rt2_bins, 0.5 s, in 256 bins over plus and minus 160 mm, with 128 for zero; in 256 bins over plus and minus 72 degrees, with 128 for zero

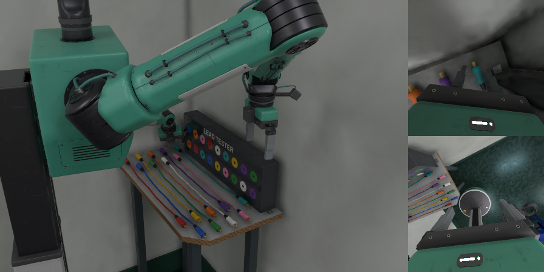R 488 -108 1221, 0 0 -100, 0 -100 0, 110. L 465 746 824, 30 35 -89, 92 -34 18, 44. Base. Camera 20 -1059 1738, 28 86 -42, 95 -31 0

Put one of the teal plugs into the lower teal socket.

0 128 128 128 128 128 128 0 128 128 127 128 128 128 254 128 128 128
